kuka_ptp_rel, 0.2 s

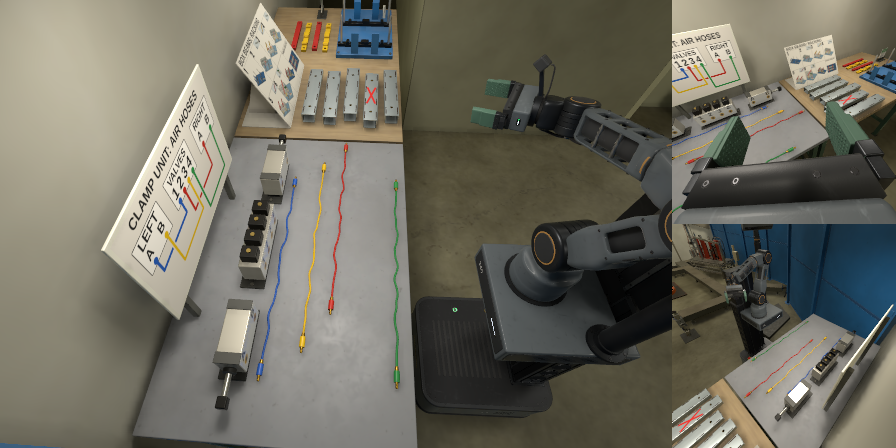R joints 82 -32 142 94 54 67, 252 -278 398, 88 -46 -14, -45 -89 8, 94. Torso joints 516. Base. Camera 557 440 924, 4 -57 -82, -100 -4 -2

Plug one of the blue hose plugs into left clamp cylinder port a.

PTP_REL {A1 -1.10, A2 0.12, A3 -0.01, A4 0.31, A5 -1.08, A6 -0.20}
SET_base({forward 12.2, left 0.0, turn_left 0.00})
